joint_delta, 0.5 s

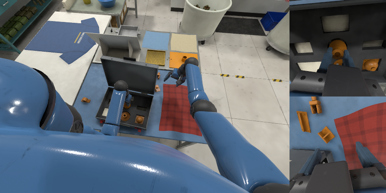R joints -15 43 43 20 -84 6, 641 10 137, -4 34 -94, 11 -93 -34, 94. L joints 11 -5 104 0 -99 -18, 397 275 69, 0 0 -100, -14 -99 0, 30. Torso joints 781. Base. Camera 91 22 888, 44 16 -89, 34 -94 0

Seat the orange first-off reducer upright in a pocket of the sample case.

L500500478500522500494
